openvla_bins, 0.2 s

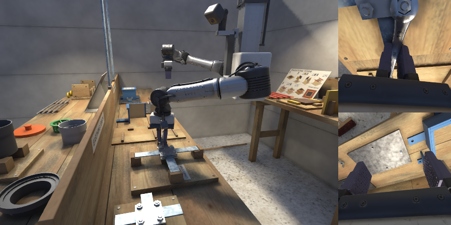R -5 -251 1263, 0 96 29, -1 29 -96, 94. L -28 105 758, 0 96 29, -100 -3 8, 14. Base. Camera 394, 0 -96 -29

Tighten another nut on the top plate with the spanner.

128 128 128 128 128 128 255 128 128 128 128 128 128 0 128 128 128
